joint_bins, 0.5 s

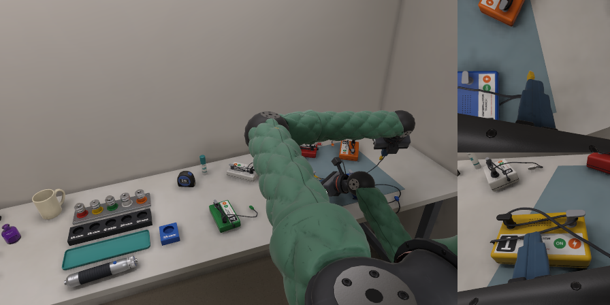R joints 8 -2 -4 109 26 -58 152, 813 -106 44, 78 44 -44, 49 -87 1, 0. L joints 86 -6 -102 80 59 -63 -108, 774 -384 142, 44 -25 -86, -41 -91 5, 0. Torso joints 732. Camera -66 406 845, 82 -18 -54, -26 -96 -8

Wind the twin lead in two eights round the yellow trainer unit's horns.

128 128 128 128 128 128 128 1 127 127 130 114 133 133 114 0 128
